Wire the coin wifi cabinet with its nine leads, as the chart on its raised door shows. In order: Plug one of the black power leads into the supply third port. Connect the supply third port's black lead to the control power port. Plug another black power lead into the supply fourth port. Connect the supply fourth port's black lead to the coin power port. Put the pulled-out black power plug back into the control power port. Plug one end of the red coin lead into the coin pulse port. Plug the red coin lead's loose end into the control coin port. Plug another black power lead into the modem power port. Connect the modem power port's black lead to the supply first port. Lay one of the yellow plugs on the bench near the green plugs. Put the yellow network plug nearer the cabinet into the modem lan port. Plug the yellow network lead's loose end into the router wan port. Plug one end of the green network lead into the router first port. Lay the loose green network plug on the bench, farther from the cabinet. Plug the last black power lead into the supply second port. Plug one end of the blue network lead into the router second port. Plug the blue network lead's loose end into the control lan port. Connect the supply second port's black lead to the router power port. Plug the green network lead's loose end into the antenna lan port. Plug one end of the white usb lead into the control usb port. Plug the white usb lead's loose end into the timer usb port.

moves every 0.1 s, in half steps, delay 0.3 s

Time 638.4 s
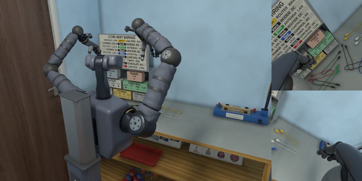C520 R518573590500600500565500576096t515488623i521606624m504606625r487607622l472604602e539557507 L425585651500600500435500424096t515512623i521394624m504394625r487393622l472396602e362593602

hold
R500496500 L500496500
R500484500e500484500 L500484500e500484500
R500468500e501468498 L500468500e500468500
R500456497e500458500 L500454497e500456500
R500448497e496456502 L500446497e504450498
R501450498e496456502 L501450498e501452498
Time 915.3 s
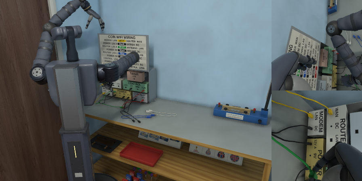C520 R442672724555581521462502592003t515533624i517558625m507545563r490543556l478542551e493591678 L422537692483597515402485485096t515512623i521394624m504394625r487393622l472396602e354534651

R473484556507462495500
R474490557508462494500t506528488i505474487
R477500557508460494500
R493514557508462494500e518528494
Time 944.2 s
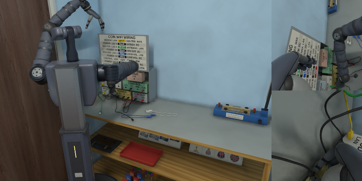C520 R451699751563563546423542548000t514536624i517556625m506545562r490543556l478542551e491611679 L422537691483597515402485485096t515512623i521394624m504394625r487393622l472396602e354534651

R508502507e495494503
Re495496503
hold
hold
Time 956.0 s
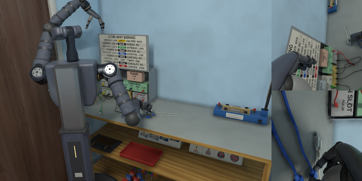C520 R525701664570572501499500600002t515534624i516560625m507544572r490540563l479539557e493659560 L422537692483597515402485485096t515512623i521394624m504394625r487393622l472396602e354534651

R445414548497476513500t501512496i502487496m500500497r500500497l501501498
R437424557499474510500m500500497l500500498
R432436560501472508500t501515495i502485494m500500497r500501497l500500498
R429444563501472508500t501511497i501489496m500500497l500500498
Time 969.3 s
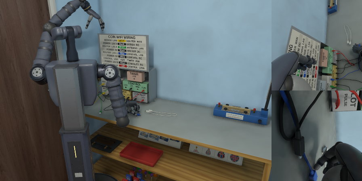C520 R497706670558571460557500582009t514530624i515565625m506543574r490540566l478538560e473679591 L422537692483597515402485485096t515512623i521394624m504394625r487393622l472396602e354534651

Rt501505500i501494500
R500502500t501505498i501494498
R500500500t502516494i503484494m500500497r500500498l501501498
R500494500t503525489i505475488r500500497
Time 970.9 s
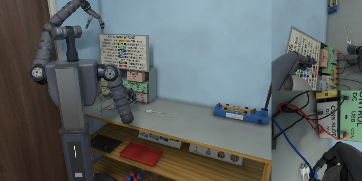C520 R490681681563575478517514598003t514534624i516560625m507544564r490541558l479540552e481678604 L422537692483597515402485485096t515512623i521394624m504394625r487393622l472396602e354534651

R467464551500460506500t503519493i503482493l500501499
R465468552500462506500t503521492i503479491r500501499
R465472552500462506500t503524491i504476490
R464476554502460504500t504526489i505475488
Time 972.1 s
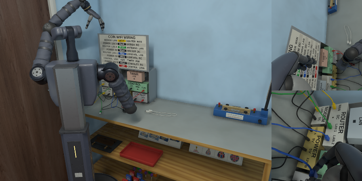C520 R467667718552578534436510576002t515535624i516559625m507545563r490543556l478542551e486673629 L422537692483597515402485485096t515512623i521394624m504394625r487393622l472396602e354534651

R497524561517466502500
R508528552516472500500
R516528540511480502500
R516520524507488501500
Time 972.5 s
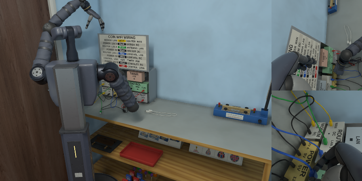C520 R464670732540574554418503557002t515535624i516559625m507545563r490543556l478542551e491670631 L422537692483597515402485485096t515512623i521394624m504394625r487393622l472396602e354534651

R509512514t504523491i504478491
R503506505500500500500t502515495i502486495r500500499
R500502500t502512496i501489496
Ri502489496
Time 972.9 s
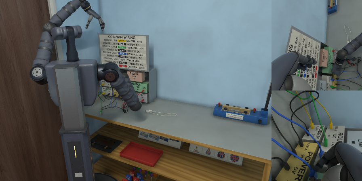C520 R466674739534571562413500548002t515535624i516559625m507545563r490543556l478542551e495668630 L423537692483597515402485485096t515512623i521394624m504394625r487393622l472396602e354534651

hold
Rt502511497
hold
hold
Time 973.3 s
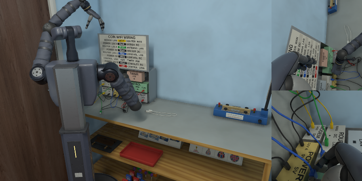C520 R466675739534571562413500549003t515535624i516561625m507545563r490543555l478542551e495668630 L422537692483597515402485485096t515512623i521394624m504394625r487393622l472396602e354534651

R505500510
R511502518
R511502515
R503500508
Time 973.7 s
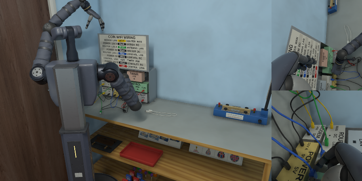C520 R466675739534571562413500549003t516534624i516560625m507545563r490543555l478542551e495668631 L422537692483597515402485485096t515512623i521394624m504394625r487393622l472396602e354534651

R496498505
R495498503
R500502503
R506504500t500512496
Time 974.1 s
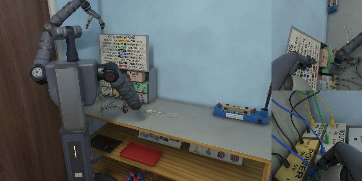C520 R467675742534571562413500549003t516534624i516560625m507545563r490543555l478542551e495667632 L422537692483597515402485485096t515512623i521394624m504394625r487393622l472396602e354534651

R510502498t499514496i502487496
R510498498t499516494i502484494
R507494501t501519493i503481493
R502494504t502521492i504479492
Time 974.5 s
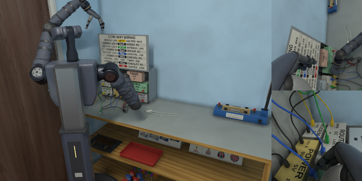C520 R468675742534571562413500549003t516534624i516560625m507545563r490543555l478542551e495667632 L422537692483597515402485485096t515512623i521394624m504394625r487393622l472396602e354534651

R502498507t503523491i504476490
R503502505t503526489i503474488
hold
hold
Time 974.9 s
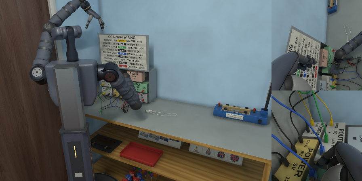C520 R468675742534571562413500549002t517535624i520560625m507545563r490543555l478542551e496667632 L422537692483597515402485485096t515512623i521394624m504394625r487393622l472396602e354534651

hold
hold
R508502509t504530486i504471486
R511502515t504533484i504469484
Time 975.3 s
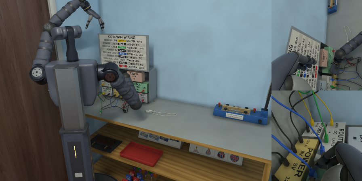C520 R468675742534571562413500549002t516535624i518560625m507545563r490543555l478542551e496667632 L422537692483597515402486485096t515512623i521394624m504394625r487393622l472396602e354534651

R515500516t504533483i505468483
R518500516
R517500517
R514502517t503532484
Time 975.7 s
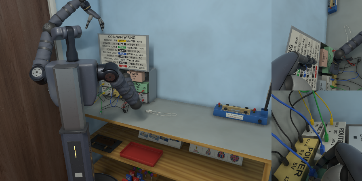C520 R469675743534571561412500548002t517536624i516560625m507545563r490543555l478542551e496666633 L422537691483597515402486485096t515512623i521394624m504394625r487393622l472396602e354534651

R515504516
R515504513
hold
R514502515
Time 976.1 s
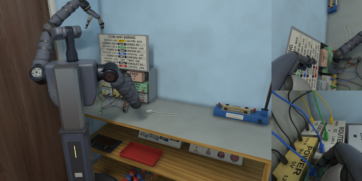C520 R470675744533571562412500548002t517536624i516560625m507545563r490543555l478542551e496666634 L422537691483597515402486485096t515512623i521394624m504394625r487393622l472396602e354534651

R508502509e492504501
R502502501
R502502501
hold
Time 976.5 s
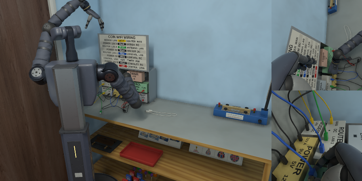C520 R470675744534571562412500548002t517536624i516560625m507545563r490543555l478542551e495666634 L422537691483597515402486485096t515512623i521394624m504394625r487393622l472396602e354533651

R502500501
hold
Rt502525489i504474488
Rt501509497i501491497
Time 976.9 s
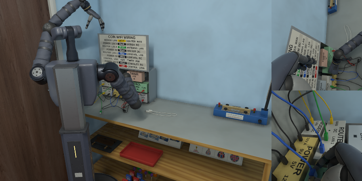C520 R469675744534571562413500549002t516535624i517560625m507545563r490543555l478542551e495667634 L422537692483597515402485485096t515512623i521394624m504394625r487393622l472396602e354533651

Rt500499500i500501500
Rt500498500i499502500
Rt500497500i500503500
Rt500497500i500504500
Rt499494500i499505500m500499505r500498504l500498504
R500500500t499496500i499502500m500499506r500499503l500499503
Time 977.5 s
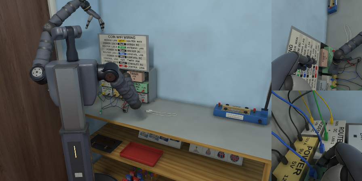C520 R470675744534571562413500549006t516533624i516563625m507545563r490543555l478542551e495667634 L422537692483597515402485485096t515512623i521394624m504394625r487393622l472396602e354533651

Rm500500506r500498507l501498506
R497494495m500500502r500499504l501500503
R492488488500502500500m500500502l500500503
R486478477500510500500m500501503r500500502l500500502
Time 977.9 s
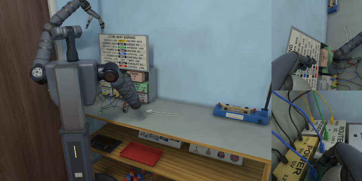C520 R470675744534571562413500549012t515528624i515567625m507544568r490541560l478540554e495667634 L422537692483597515402485485096t515512623i521394624m504394625r487393622l472396602e354533651

R481472470500518500500
R479470469500528500500m500500502r500500502
R481472470498536499500m499500502r500500502l500500501
R482478469500540500500
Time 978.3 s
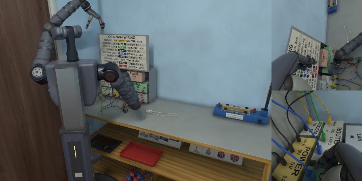C520 R467671740538571559416500555013t515528624i515566625m507545571r490541564l478540558e493668633 L423537692483597515402485485096t515512623i521394624m504394625r487393622l472396602e354533651

R485488466500540500500m500500502
R492508469498540499500r500500501
R500524473500540497500m500499501l501499501
R504530474501540498500
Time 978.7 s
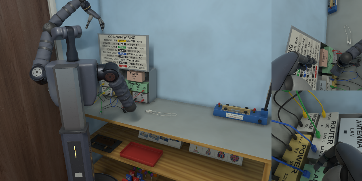C520 R464666732553571547434499575013t515528624i515566625m506544573r490541565l478540559e482673632 L422537692483597515402485485096t515512623i521394624m504394625r487393622l472396602e354533651

R504528471500540500500e476510487
R502524467498540499500e493504496
R503520466498540499500e499500502
R502518464500540500500e495500503
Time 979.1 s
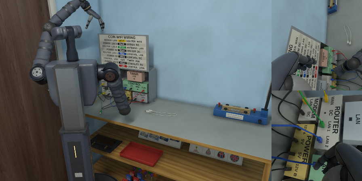C520 R465672726564571529459499591012t515528624i515566625m506543574r490540566l479539560e474676629 L422537692483597515402485485096t515512623i521394624m504394625r487393622l472396602e354533651

R502516464500540500500e498498509
R500516463498538499500e488500508
R502514464498538499500
R500514463500540500500
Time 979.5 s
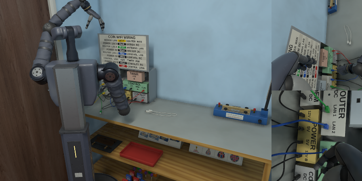C520 R466676717570571509488499599012t515528624i515566625m506543574r490540566l479539560e473676630 L422537692483597515402485485096t515512623i521394624m504394625r487393622l472396602e354534651

R502514462500540500500
R502514462498540499500
R502514464497540500500e456504496
R502516464500540500500
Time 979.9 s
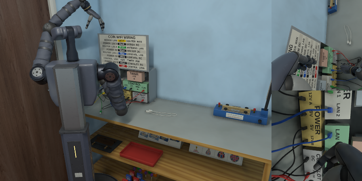C520 R466679707569571486521499598012t515528624i515566625m506543574r490540566l479539560e467677629 L422537692483597515402485485096t515512623i521394624m504394625r487393622l472396602e354534651

R502518464500538500500
R503520466498538499500
R506524468498540499500e464502498
R507528474500538500500e454502495
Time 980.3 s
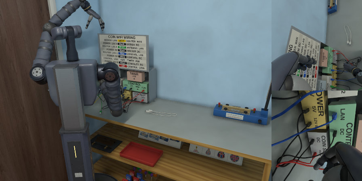C520 R467682700563571469545500589012t515528624i515566625m506543574r490540566l479539560e459678628 L422537692483597515402485485096t515512623i521394624m504394625r487393622l472396602e354533651

R506530481500534500500e453498496
R504526490500526500500e465496501
R503518497500518500500e478496504
R501508498
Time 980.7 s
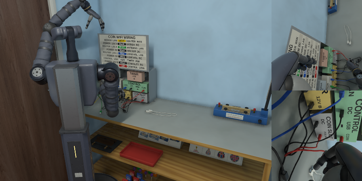C520 R468688694552571452568500574012t515528624i515566625m506543574r490540566l479539560e450678627 L422537692483597515402485485096t515512623i521394624m504394625r487393622l472396602e354534651

R500504500
R500500500500500500500
hold
R500500500t500502500i500498500
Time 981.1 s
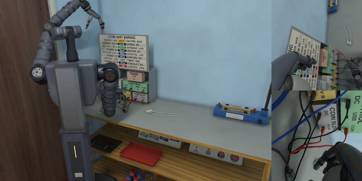C520 R468691693548571448573500568012t515528624i515566625m506543574r490540566l479539560e447678628 L422537692483597515402485485096t515512623i521394624m504394625r487393622l472396602e354534651

R501506498t500503500i500496499r500500499l500500499
R503514497503500503500t500501501i500499500r499500500e514504493
R505530494506498505500t500503499i500496499e525506487
R507542492506498508500t500499500i500502500e530508478
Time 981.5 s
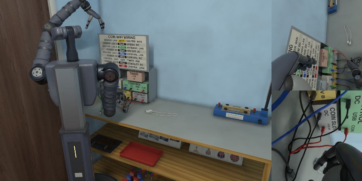C520 R468691693548571448573500568010t515529624i516564625m506543574r490540566l479539560e447678627 L422537692483597515402485485096t515512623i521394624m504394625r487393622l472396602e354534651

R505546491506498508500i500501500e531508477
R504542493508498507500i499502501r501500500e524508476
R504532495506498505500
R503522497505498504500
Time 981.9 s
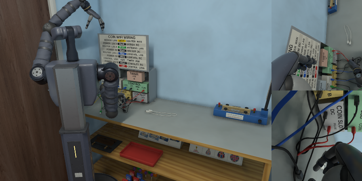C520 R469699692545575452573500569009t515530624i516564625m506543574r489540566l479539559e453679624 L422537692483597515402485485096t515512623i521394624m504394625r487393622l472396602e354534651

R501512498503500503500l500500501
R501506498
hold
hold
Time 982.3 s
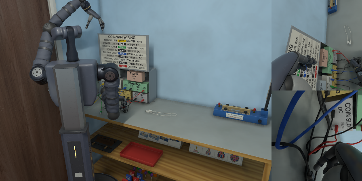C520 R469704691543578455572500569010t515529624i515565626m506543574r490540566l479539559e455680620 L422537692483597515402485485096t515512623i521394624m504394625r487393622l472396602e354534651

hold
R498500499505498504500t500504500i501494500
R497500497506496505500
R498500496505498504500t500504500i501493499
Rt500503500i501494499
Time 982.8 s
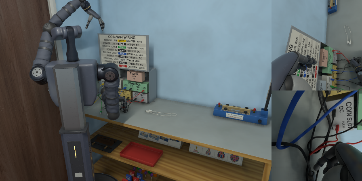C520 R469705691543579455572500569010t515529624i515565626m506543574r490540566l479539560e455680620 L422537692483597515402485485096t515512623i521394624m504394625r487393622l472396602e354534651

Rt499503500i500495500
Rt500501500i500499500
Rt501506498i501494498m500500499r500500499l500501498
Rt502511496i502490495m500500497r500500497l501500497
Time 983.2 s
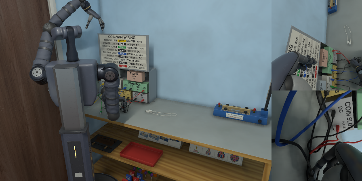C520 R469705691541581458571500570003t515533624i516557625m506543574r490540566l479539560e455681618 L422537692483597515402485485096t515512623i521394624m504394625r487393622l472396602e354534651

R500494500t501512496i502489495l501501497
R500488500t501513496i502488495m500500497r500500497l501501497
R494478498498500499500i502488496m500500497r500500497
R484472491495502496500m500500497l500500498
